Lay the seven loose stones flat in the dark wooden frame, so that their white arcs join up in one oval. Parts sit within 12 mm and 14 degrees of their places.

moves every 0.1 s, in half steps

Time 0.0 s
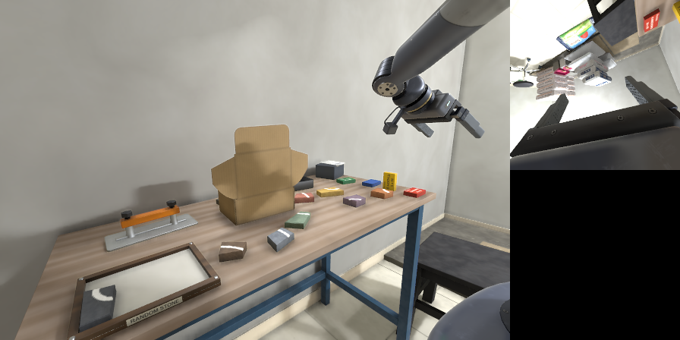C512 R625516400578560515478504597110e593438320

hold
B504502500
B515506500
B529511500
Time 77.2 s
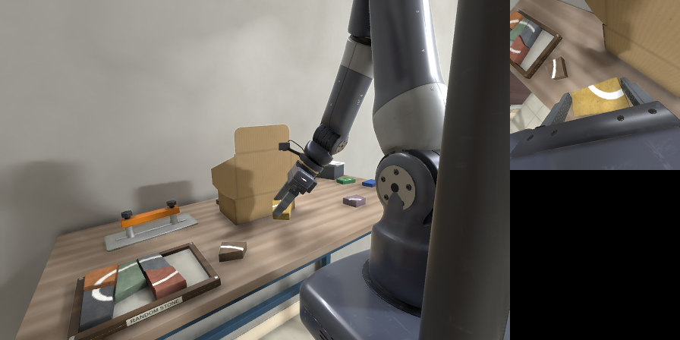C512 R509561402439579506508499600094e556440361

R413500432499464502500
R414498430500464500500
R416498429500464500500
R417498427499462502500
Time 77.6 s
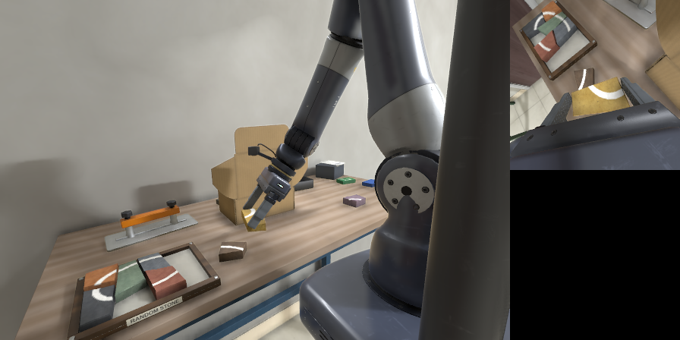C512 R490561387440579489481499598094e548441359

R417498427499462502500
R417500427500464500500
R419504428500464500500
R421508428500464500500
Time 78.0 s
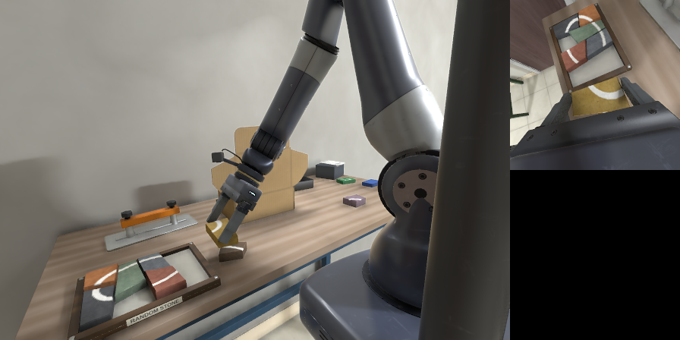C512 R471562371445579473455499589094e537443358

R427512433499468502500
R443516448499478502500
R458520464500486500500
R477518482
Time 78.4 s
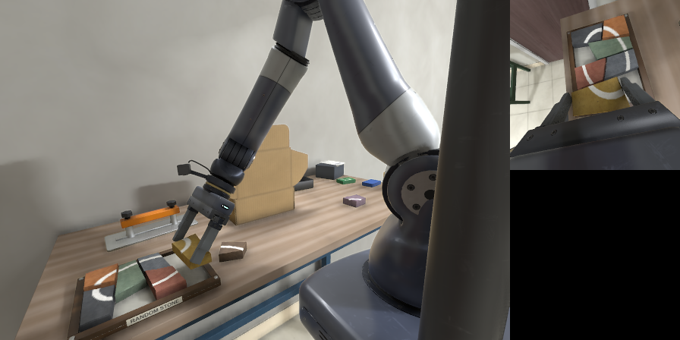C512 R458566359451579464439499579094e526447358

R492512493
R501504498
hold
R502498501
hold
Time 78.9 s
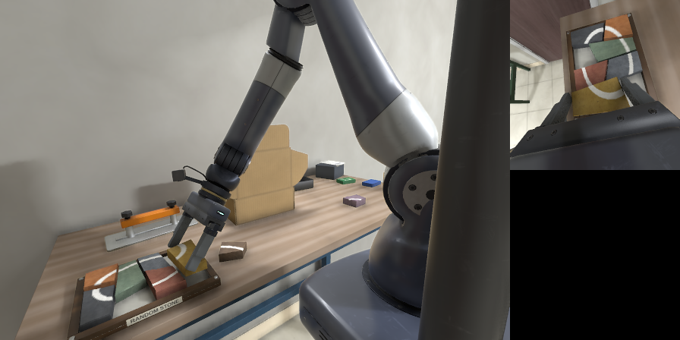C512 R457568358451579463439499579094e524449358

hold
hold
R504498501
hold
R504498501
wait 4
R504500500
R504502500
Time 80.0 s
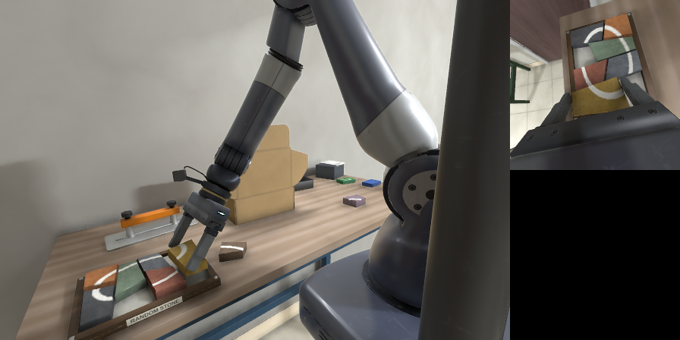C512 R457568358451579463439499579094e523449359

R504506501
R504508501
R502508501
R503506499
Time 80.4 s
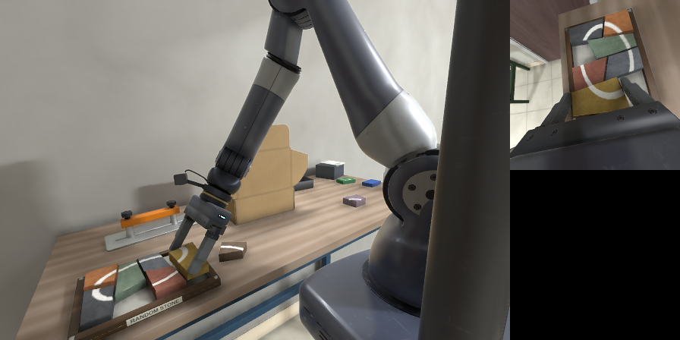C512 R458570359451579463439499579094e522450360

R503506499
R503508499
R502508501
R504506501
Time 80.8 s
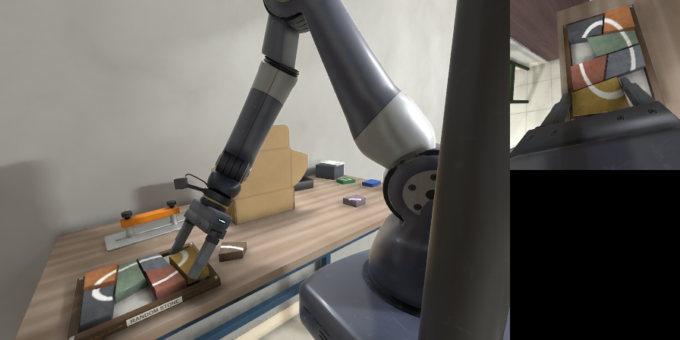C512 R457572358451579463439499579094e520451360

R504506501
R503508499
R503508499
R502506501
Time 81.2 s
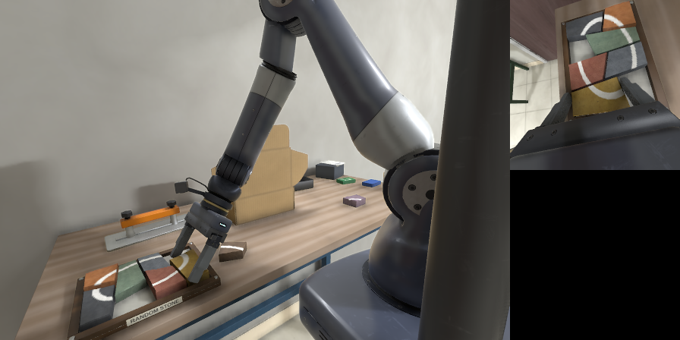C512 R458574358451579463439499579094e519452361

R502502501
R502500501
hold
hold
R502498501500500500500
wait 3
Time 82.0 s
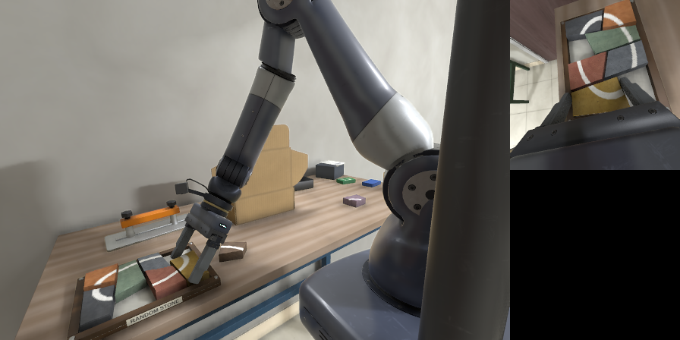C512 R458575359451579463439500579094e518452362

R503498499500500500510
R503498499500500500504
R503496499
R502492501
